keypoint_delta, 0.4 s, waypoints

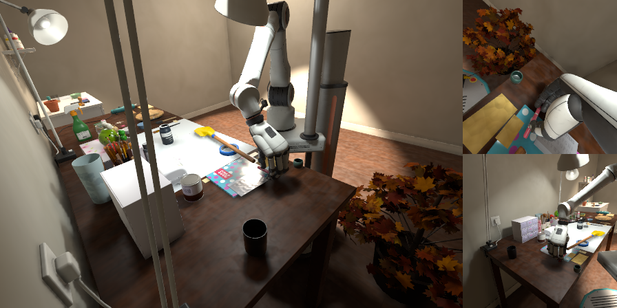R 107 474 706, -13 98 13, 74 18 -65, 33, tips 21 37 177, 30 92 178, 6 91 176, -18 95 173, -39 98 155. Camera 507, -5 49 87, 100 9 0

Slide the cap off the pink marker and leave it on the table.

R500520501485497513519503486t496491500i497511499m502516504r500505500l500505500
